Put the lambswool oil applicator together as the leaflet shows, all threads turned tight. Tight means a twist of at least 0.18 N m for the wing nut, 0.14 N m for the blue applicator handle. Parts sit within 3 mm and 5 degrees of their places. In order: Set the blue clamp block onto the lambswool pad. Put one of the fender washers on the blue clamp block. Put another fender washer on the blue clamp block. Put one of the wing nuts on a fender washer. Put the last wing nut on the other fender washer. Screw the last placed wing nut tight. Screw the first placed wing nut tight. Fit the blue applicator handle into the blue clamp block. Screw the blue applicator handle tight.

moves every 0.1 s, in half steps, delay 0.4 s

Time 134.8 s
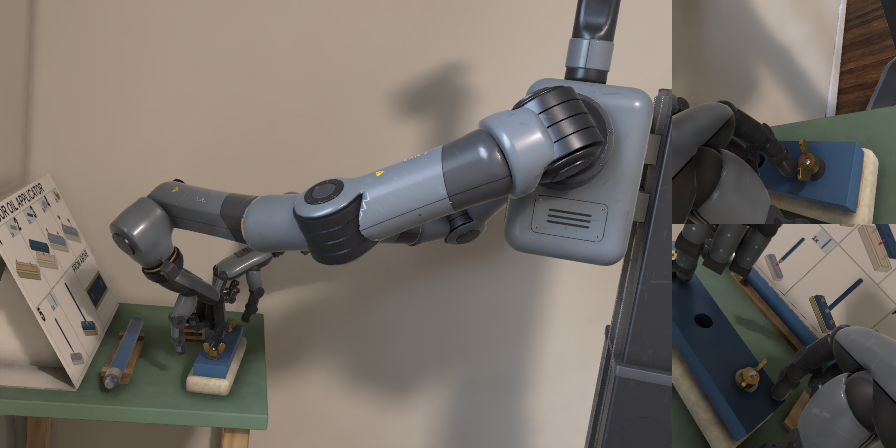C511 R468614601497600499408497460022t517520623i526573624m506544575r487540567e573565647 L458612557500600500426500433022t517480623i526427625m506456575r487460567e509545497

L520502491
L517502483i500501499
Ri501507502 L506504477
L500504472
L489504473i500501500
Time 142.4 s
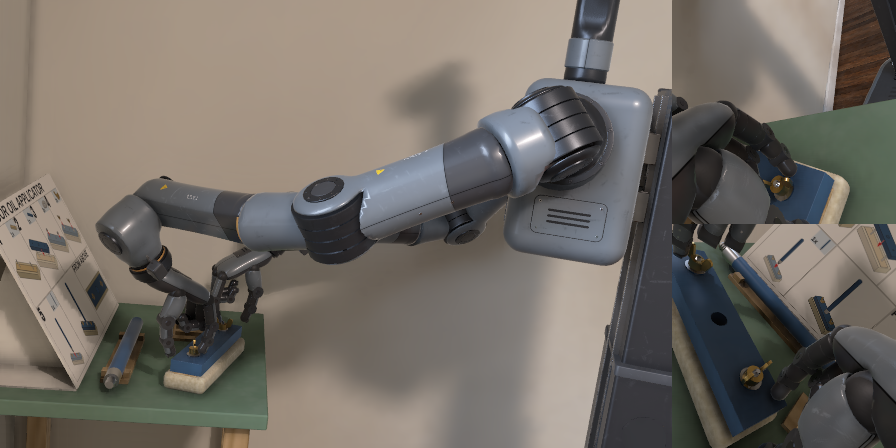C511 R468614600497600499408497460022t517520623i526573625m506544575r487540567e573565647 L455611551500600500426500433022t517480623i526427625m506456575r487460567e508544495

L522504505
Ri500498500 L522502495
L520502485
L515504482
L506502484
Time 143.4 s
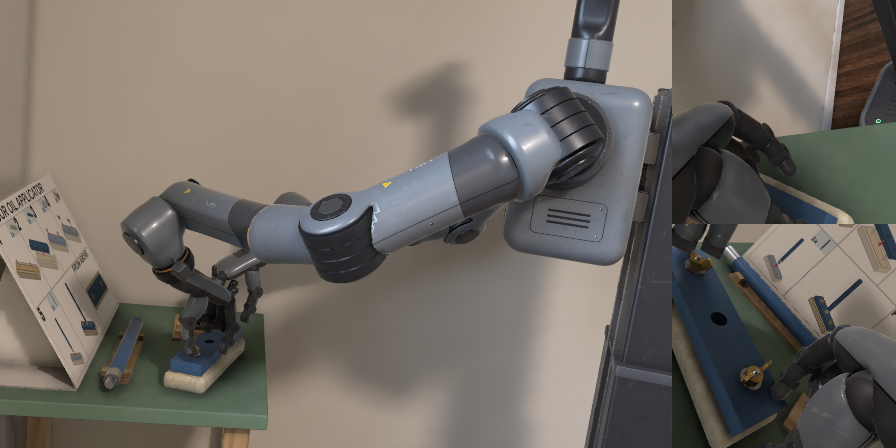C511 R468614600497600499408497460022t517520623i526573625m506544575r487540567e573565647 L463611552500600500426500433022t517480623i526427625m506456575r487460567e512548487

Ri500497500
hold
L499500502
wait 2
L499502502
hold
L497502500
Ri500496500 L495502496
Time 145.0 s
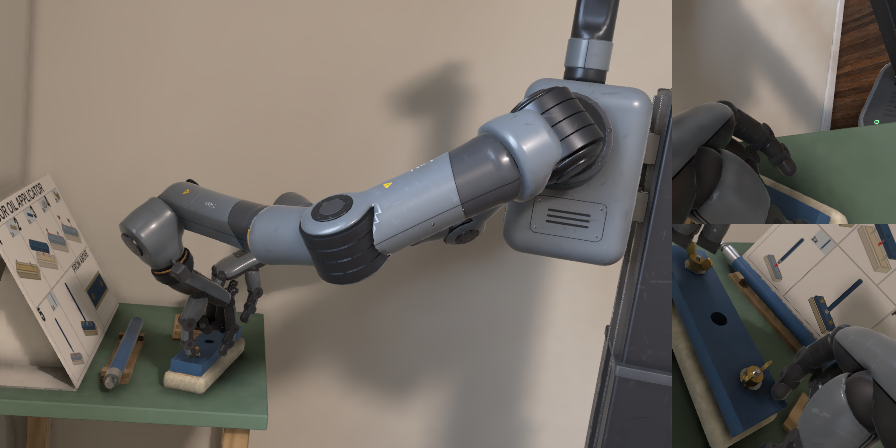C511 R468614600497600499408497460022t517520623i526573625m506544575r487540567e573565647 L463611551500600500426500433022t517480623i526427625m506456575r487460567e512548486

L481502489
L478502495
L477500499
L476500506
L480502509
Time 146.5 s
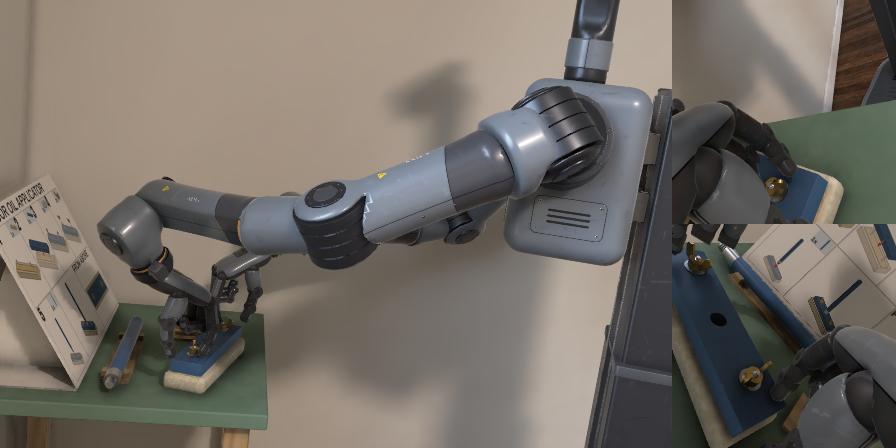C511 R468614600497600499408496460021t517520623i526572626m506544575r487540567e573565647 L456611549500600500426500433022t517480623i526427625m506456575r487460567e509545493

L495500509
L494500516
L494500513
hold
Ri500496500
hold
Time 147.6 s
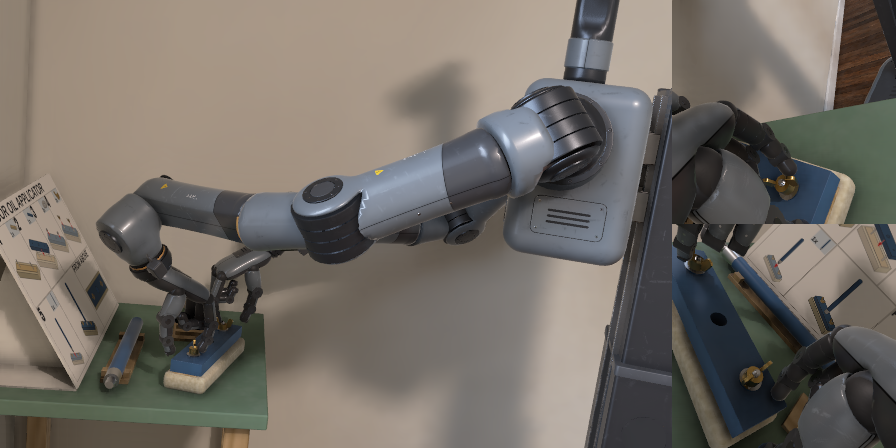C511 R468614600497600499408497461022t517520623i526573625m506544575r487540567e573565647 L455611551500600500426500433022t517480623i526427625m506456575r487460567e508544496

R532482396503522497500i500503500 Li500500499
R538492399503526497500i500504500 L500498500
R513498453501528496500 L500482500
R483506512500528497500 L502466504499502502500
R472518537500520497500 L506464515495514506500i500500501
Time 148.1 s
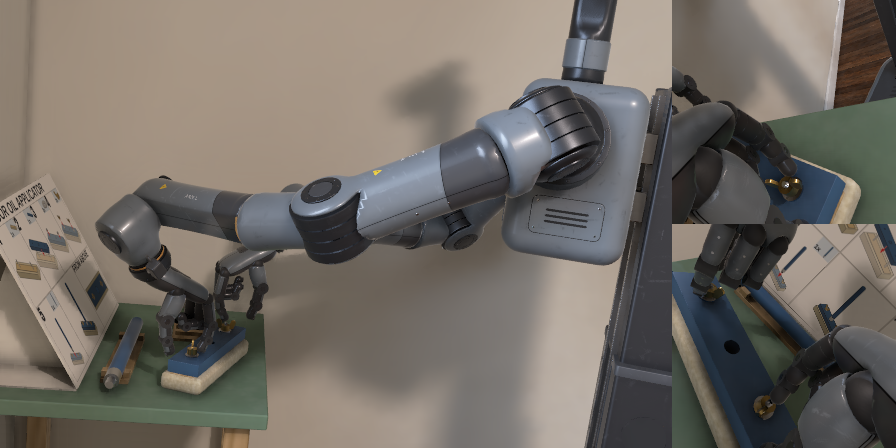C511 R473609586501600501404501472020t517520623i526570625m506544575r487540567e572569640 L455611552500600500426500433022t517480623i526427625m506456575r487460567e508544496

R479526529500510500500 L508470528492526509500e488480514
R488518514500504500500 L510486529492524509500
R496508505 L509504520495516506500
L505510509497508503500
hold
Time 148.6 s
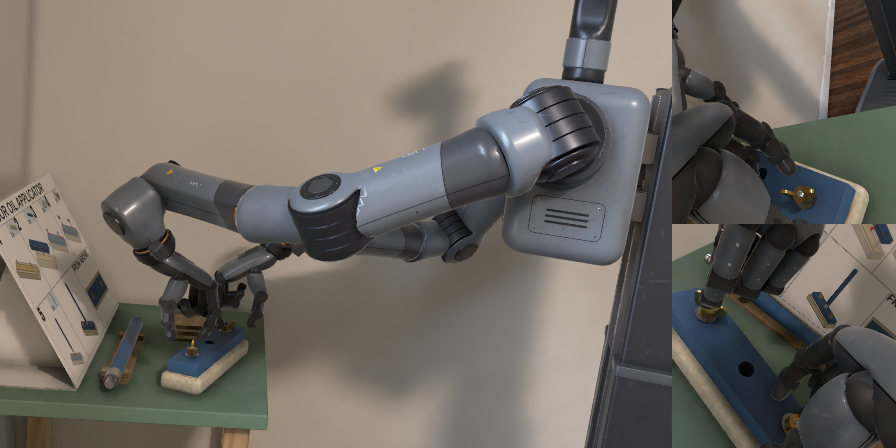C511 R471611584504600500400504491022t517520623i526573625m506544575r487540567e570571634 L456604554496600497420495441022t517480623i526427625m506456575r487460567e507542495

L500500500
hold
hold
R503502500
R503506500
hold
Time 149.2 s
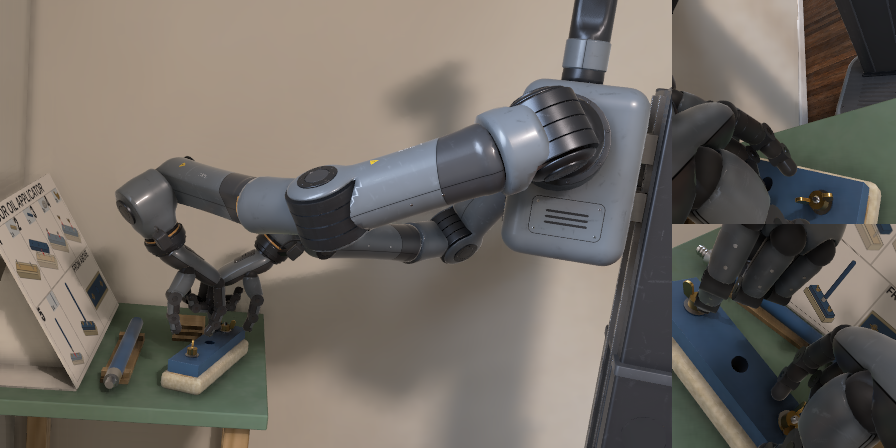C511 R470612585504600500400504492022t517520623i526573625m506544575r487540567e570572634 L456604557493600495416491447022t517480623i526427625m506456575r487460567e506541498

hold
hold
R500502500 L498500499
R502506501 L494500498
R503508500 L491502495
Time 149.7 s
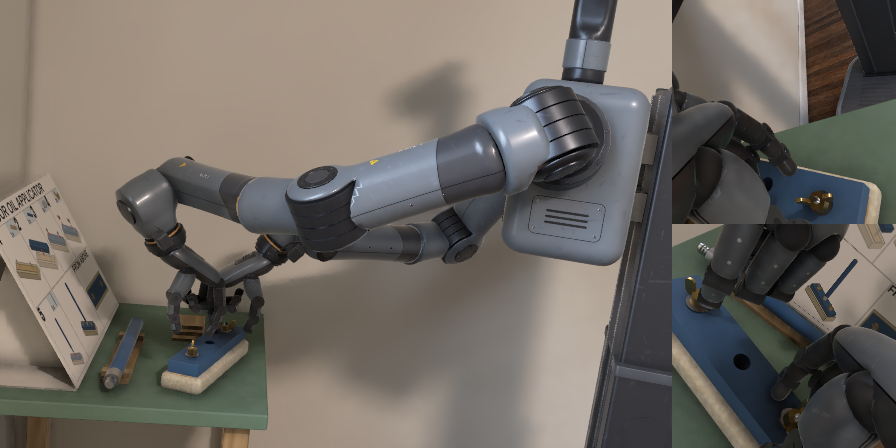C511 R471613585504600500400504492022t517520623i526573625m506544575r487540567e571572634 L456604557493600495416491447022t517480623i526427625m506456575r487460567e506541498

R503512500 L491502495
R503516500 L490502497
R504518501 L488502495
R504520501 L488502495
R504522501 L488502495
R504524501 L488502495
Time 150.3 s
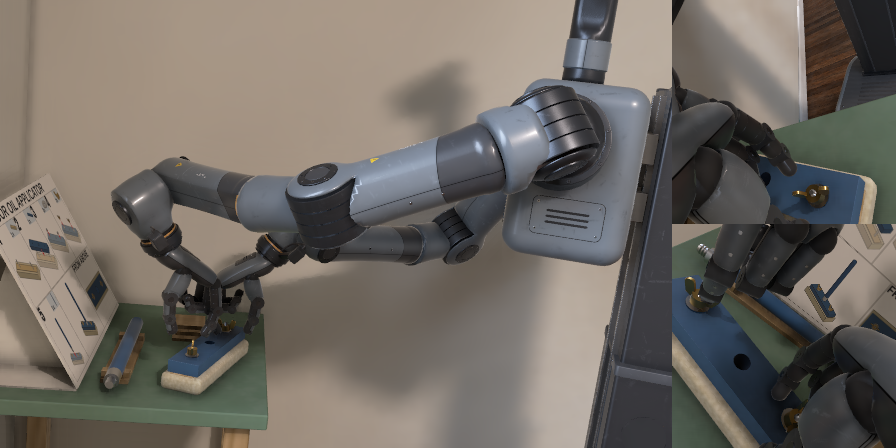C511 R471613585502600500400502492021t517520623i526572625m506544575r487540567e571572634 L455605556493600495416491447022t517480623i526427625m506456575r487460567e506540499

L488502495
R507524501i500501501 L488502495
L487502497
L487502497
R504526501i500501501 L488502495
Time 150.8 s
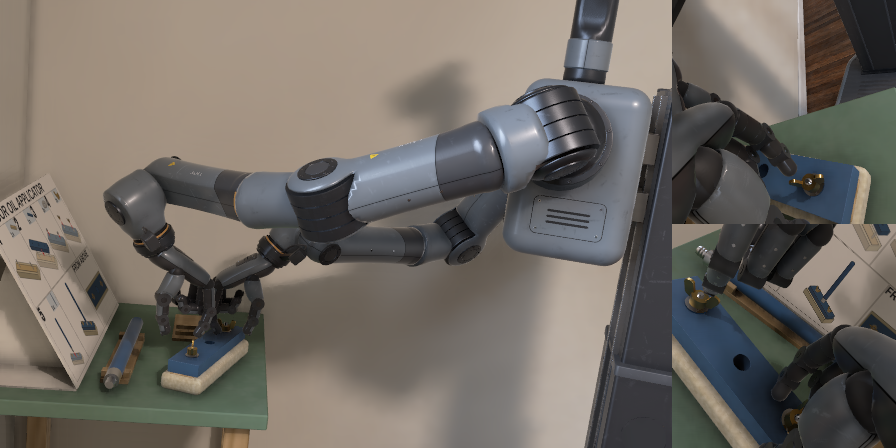C511 R471614585501600500400501492021t517520623i526572624m506544575r487540567e572572634 L452605555492600495416491447022t517480623i526427625m506456575r487460567e505539502

L488502495
L487504494
L485504496
L487504497
L487504497
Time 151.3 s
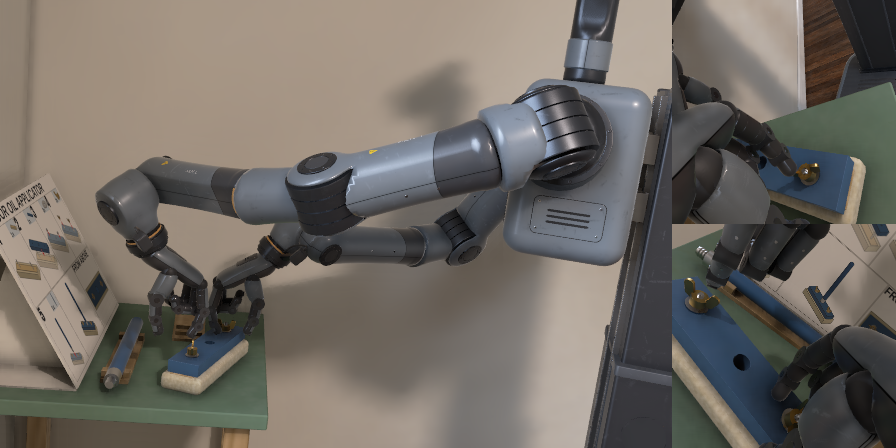C511 R471614585500600499400500492021t517520623i526572624m506544575r487540567e572572634 L450605553492600495416491447022t517480623i526427625m506456575r487460567e505538505

Ri500502502 L490506497
L490508497
L491508498
Ri500503501 L493508499
L494512498
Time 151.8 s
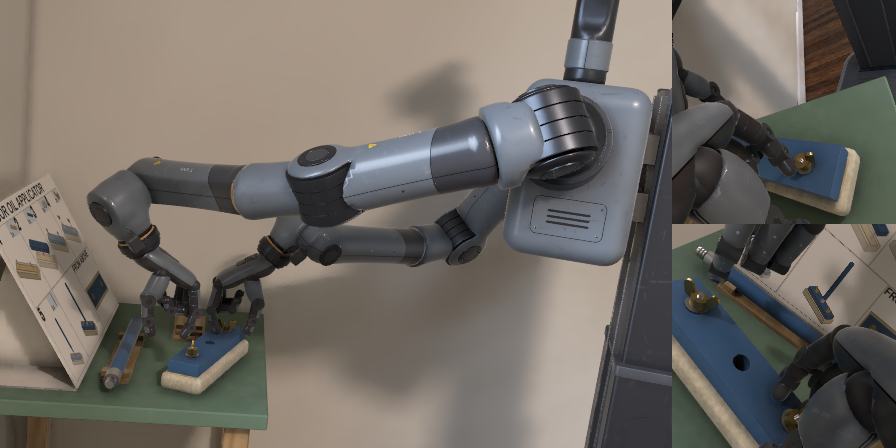C511 R471614585500600499400500492021t517520623i526572625m506544575r487540567e572572634 L447605552493600495416491447022t517480623i526427625m506456575r487460567e505536509

Ri500504500 L496514499
L497514500
L496514502
Ri500504501 L496512502e503486534
L497512500
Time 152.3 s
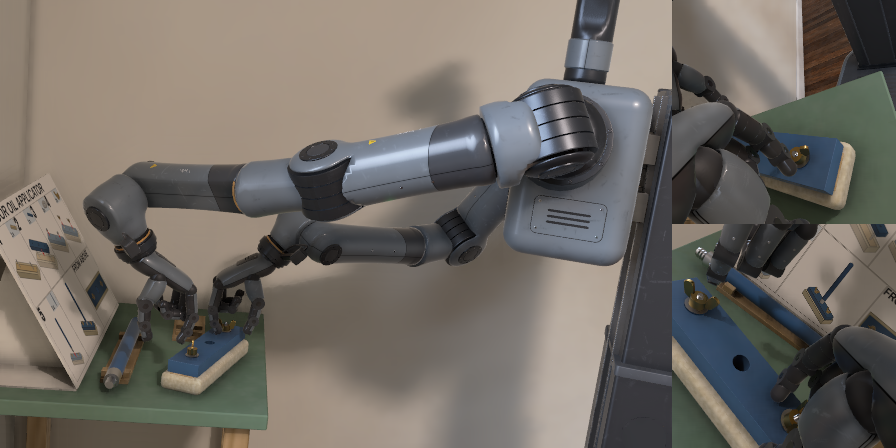C511 R471613585500600499400500492021t517520623i526572625m506544575r487540567e572572634 L446608552493600495416491447022t517480623i526427625m506456575r487460567e505535514

L498512499
L500510497500502500500e501510490
R504526501 Le500508487
hold
Ri500504501
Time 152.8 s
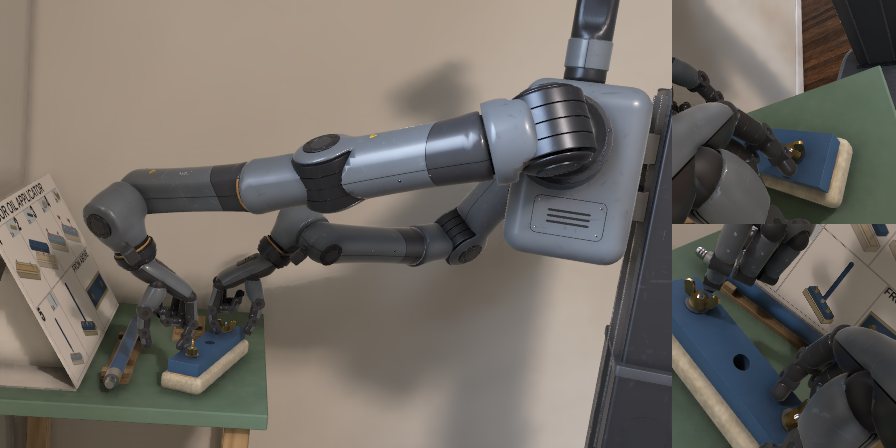C511 R471614585500600499400500492021t517520623i526572625m506544575r487540567e572572634 L447610552492600495416491447022t517480623i526427625m506456575r487460567e506533519

hold
hold
R504524501 L496502502e498506490
Le496516476
Ri500504501e494516501 Le495524465
Re493522502 Le495528462
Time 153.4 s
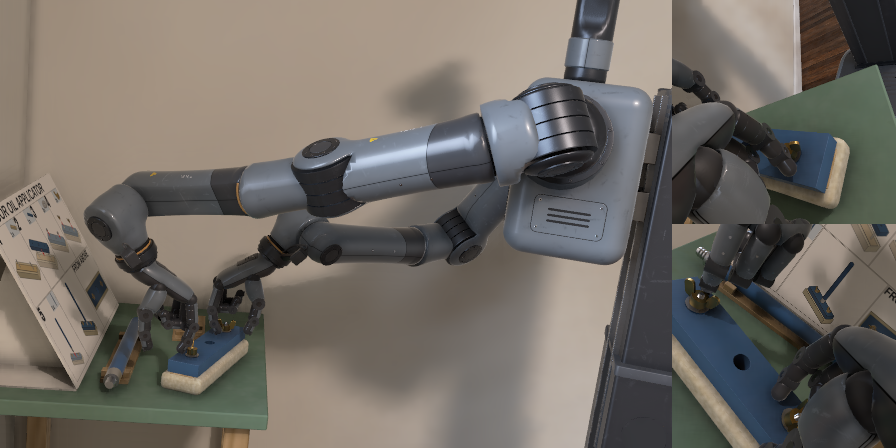C511 R471614585500600499400500492021t517520623i526572625m506544575r487540567e572572634 L447611552492600495415491448022t517480623i526427625m506456575r487460567e506534517

Re492526504 Le495532465
Re490530502 Le496532471
Re492530501 Le496530476
Re493526499 Le497524482
R503526500e493520499 Le497518487
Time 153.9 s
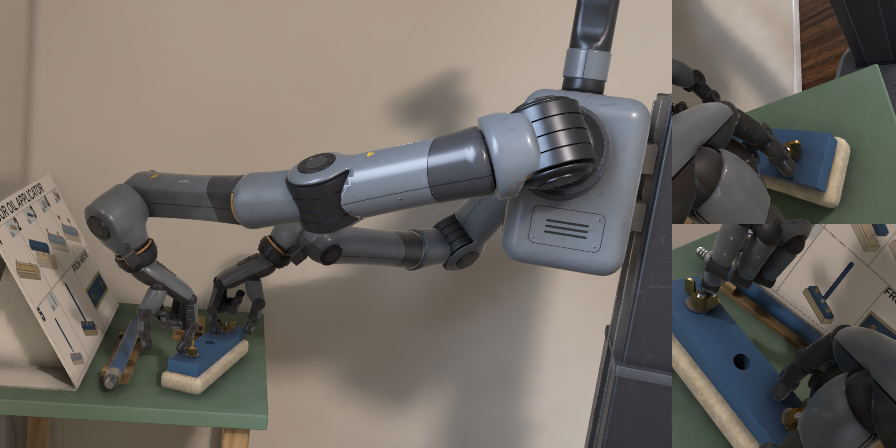C511 R471614585500600499400500492022t517520623i526573625m506544575r487540567e571577635 L447611552492600495415491448022t517480623i526427625m506456575r487460567e504541509

Re496512499 L497504500
hold
hold
hold
L494506501
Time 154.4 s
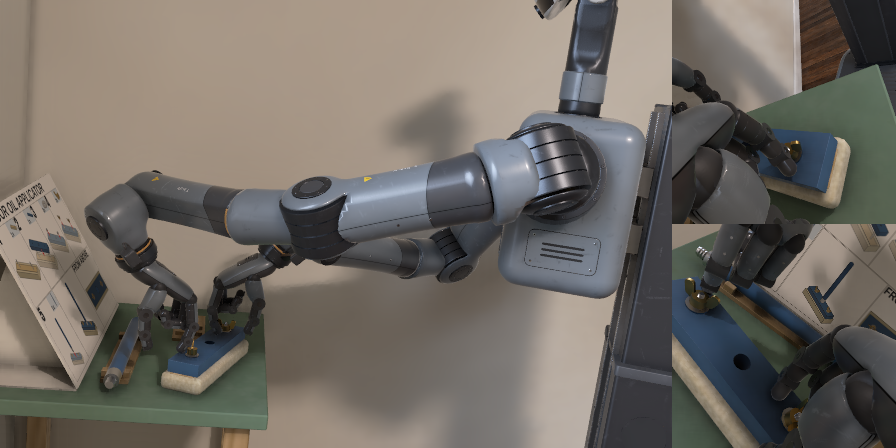C511 R471614585500600499400500492022t517520623i526573625m506544575r487540567e570583635 L447611552492600495415491448022t517480623i526427625m506456575r487460567e504547505

L493508502
L493510502498498499500
L493510502
L494512501
L496502499
R502526501
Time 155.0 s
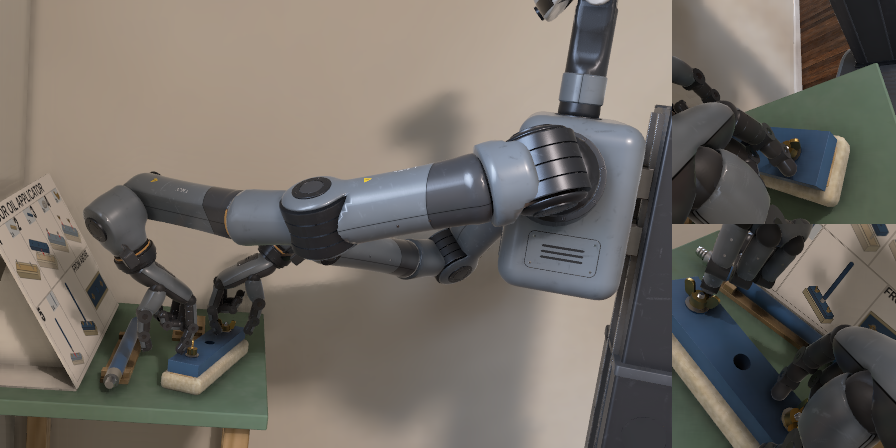C511 R471614585500600499400500492022t517520623i526573625m506544575r487540567e570583635 L446611552492600495415491447022t517480623i526427625m506456575r487460567e504546507

hold
Ri500503500
Ri500503501
Ri500503501
L497502503
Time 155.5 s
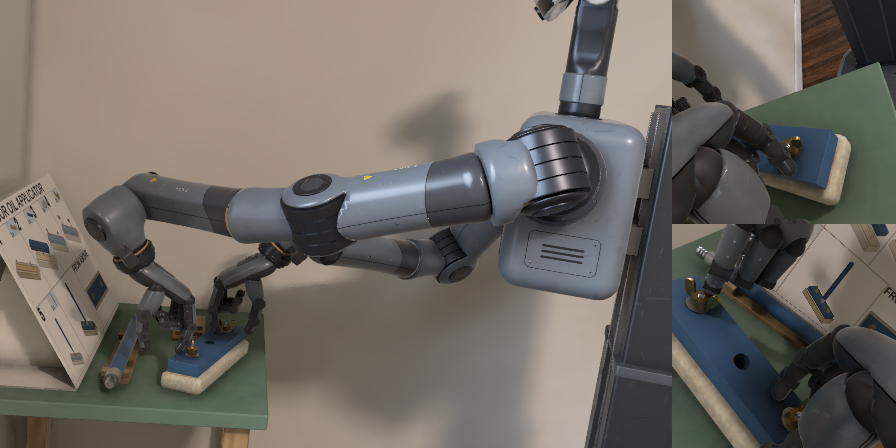C511 R471614585500600499400500492021t517520623i526573625m506544575r487540567e570583635 L446612552493600494416491447022t517480623i526427625m506456575r487460567e504546508

L498500506
L499496510
L499496510
L499496510
L499498510
L502500510
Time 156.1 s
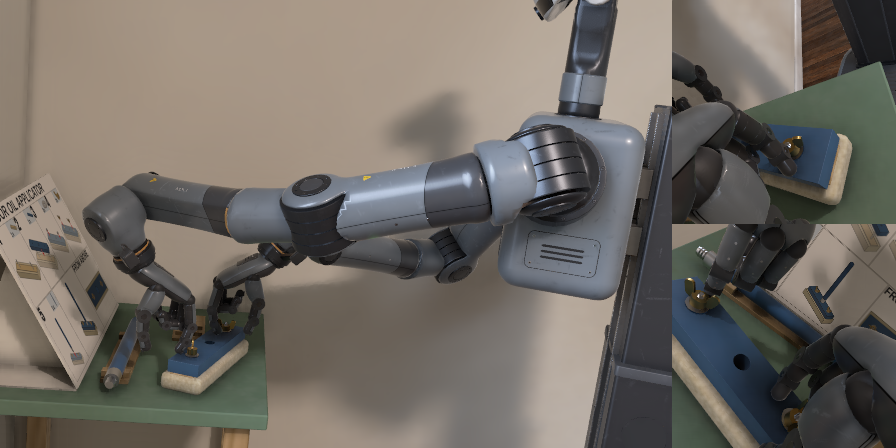C511 R471614585501600499400500492021t517520623i526573625m506544575r487540567e570583635 L446611553493600494416491447022t517480623i526427625m506456575r487460567e504546508

L504502508
L505502507
L506502508501500498500
L508504506i500498500
L509504505
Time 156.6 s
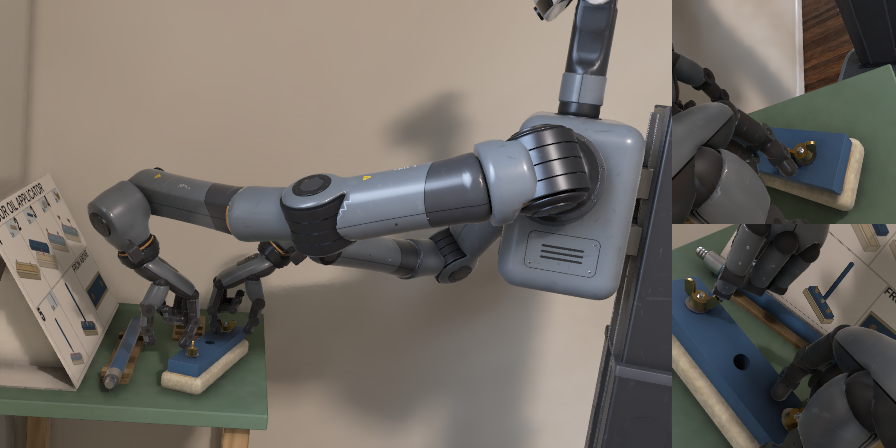C511 R471614585501600499400500492021t517520623i526573625m506544575r487540567e570583635 L447610555493600494416491447021t517480623i526428625m506456575r487460567e504546508

Ri500504501 L510504503i500496500
L510504503
L510504501i501495500
L508502496
L507502495
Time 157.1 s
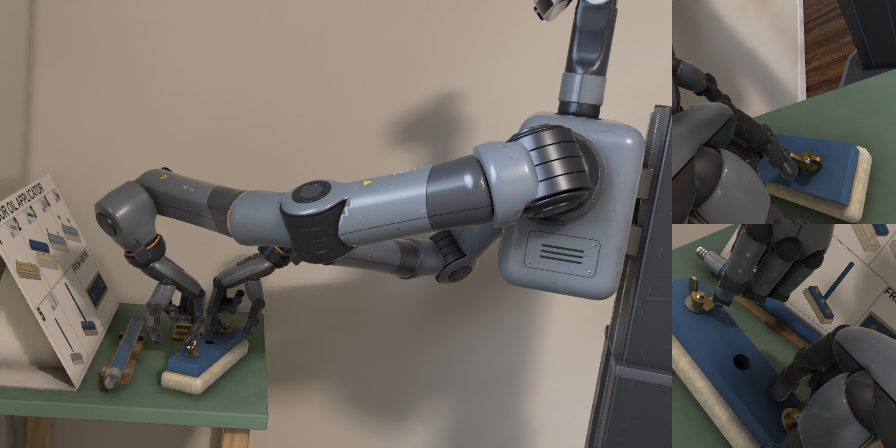C511 R471614585501600499400500492021t517520623i526572625m506544575r487540567e570583635 L450610557493600495416491447020t517480623i526430625m506456575r487460567e504548505

L508502494
L506502492
L505502491i500498501
L503502490
L503502490
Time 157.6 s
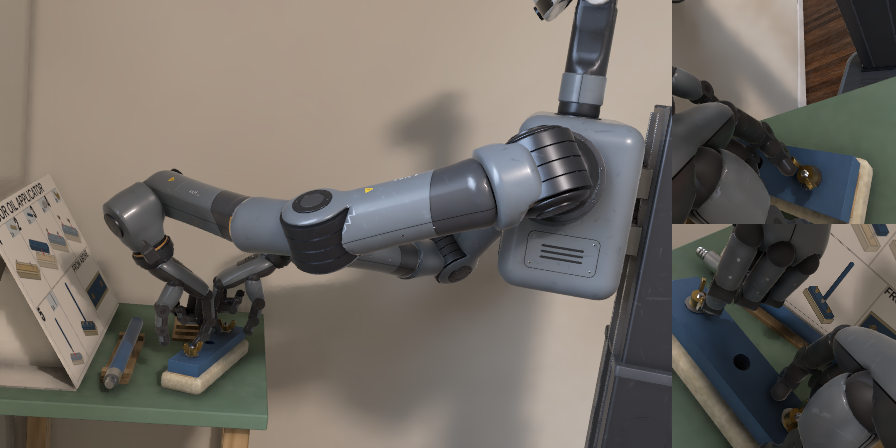C511 R471614585501600499400500492021t517520623i526573625m506544575r487540567e570583635 L453610556493600495416491447022t517480623i526427624m506456575r487460567e505550500

L503504490
L500504487
L496502486i500501500
L495502488i500502500
L495502488
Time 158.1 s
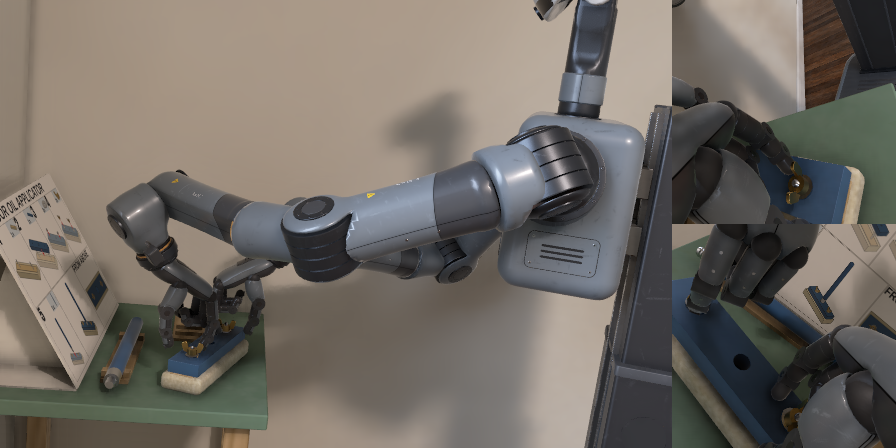C511 R471614585501600499400500492022t517520623i526573625m506544575r487540567e570583635 L455610554493600495416491447023t517480623i526425625m506456575r487460567e506551496

L492502488i500503499
L491504490i500504499
L489504491i500505499
L486502491
L485502493
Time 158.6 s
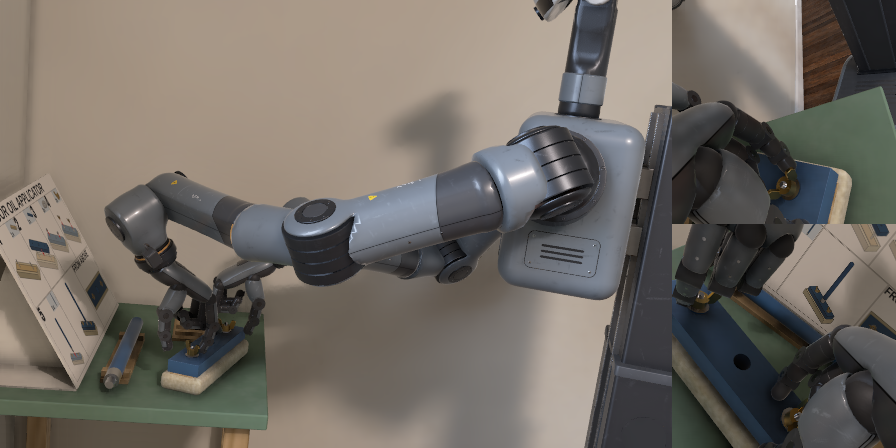C511 R471614585500600499400500492022t517520623i526573625m506544575r487540567e570583635 L454610551493600495416491447023t517480623i526424626m506456575r487460567e506551494

L485502496i500505499
L484502497
L484504497i500505499
L484504500i500505500
L485502503
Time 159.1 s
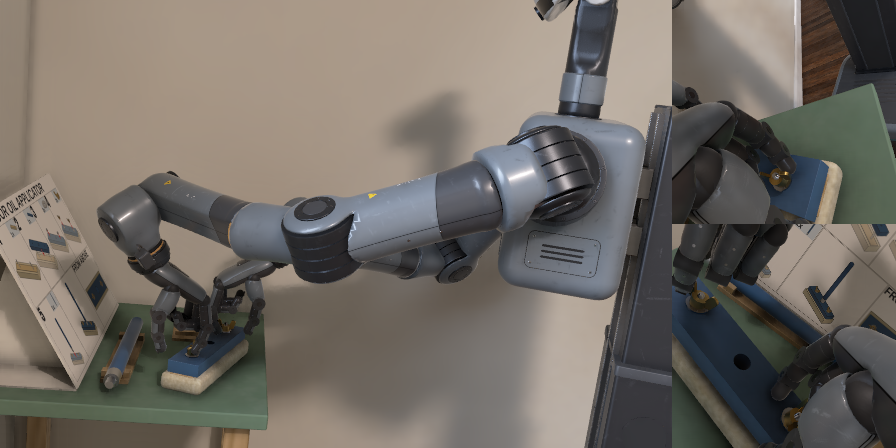C511 R471614585500600499400500492022t517520623i526573625m506544575r487540567e570583635 L452610549493600495416491447023t517480623i526426625m506456575r487460567e505550495

L485502506
L485504506
L485502506
L488502508i500501500
L491504511
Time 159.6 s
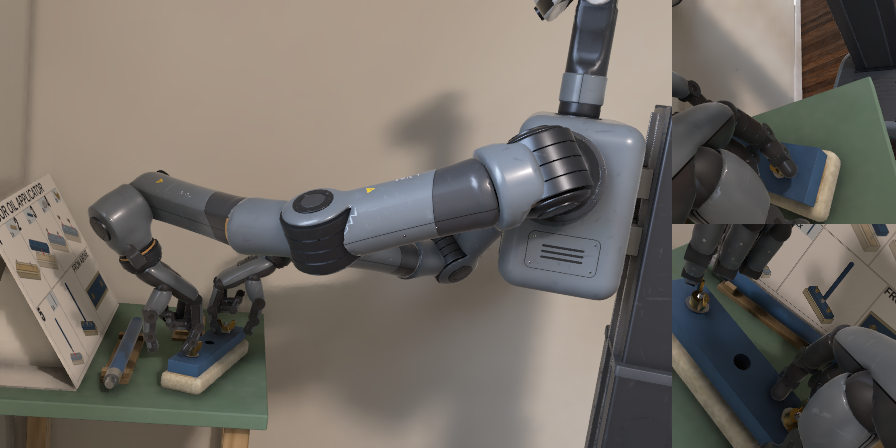C511 R471614585500600499400500492022t517520623i526573625m506544575r487540567e570583635 L449610549493600495416491447021t517480623i526429625m506456575r487460567e504549499

L490504512i500499500
L491504514i500498500
L493502512
Ri500503501 L495502512i500497500
L498504514
